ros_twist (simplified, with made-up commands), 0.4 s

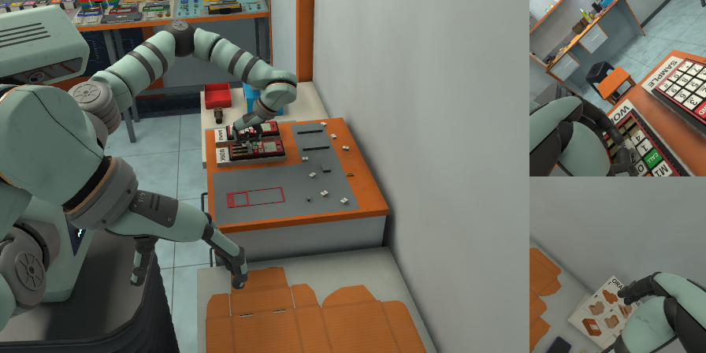R 364 -375 1307, 0 0 -100, 100 0 0, 81, tips 13 -10 103, 18 89 104, 3 90 105. L 397 393 963, 0 10 -100, 100 7 1, 2, tips 15 -27 90, 16 -47 92, 6 -36 58. Base. Camera 447 -695 1666, 0 80 -60, 100 -2 -4

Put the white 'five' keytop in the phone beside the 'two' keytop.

right_twist: {linear: {x: 0.000, y: 0.000, z: 0.000}, angular: {x: 0.00, y: 0.00, z: 0.00}}
right_gripper: {position: 0.081}
right_thumb: {thumb_x: 0.000, thumb_y: 0.000, thumb_z: 0.000}
right_index: {index_x: 0.000, index_y: 0.000, index_z: 0.000}
right_middle: {middle_x: 0.000, middle_y: 0.000, middle_z: 0.000}
left_twist: {linear: {x: -0.017, y: -0.007, z: -0.012}, angular: {x: 0.00, y: 0.02, z: 0.13}}
left_gripper: {position: 0.000}
left_thumb: {thumb_x: 0.000, thumb_y: 0.000, thumb_z: 0.000}
left_index: {index_x: 0.000, index_y: 0.000, index_z: 0.000}
left_middle: {middle_x: 0.000, middle_y: 0.000, middle_z: 0.000}
cmd_vel: {linear: {x: 0.000, y: 0.000}, angular: {z: 0.000}}
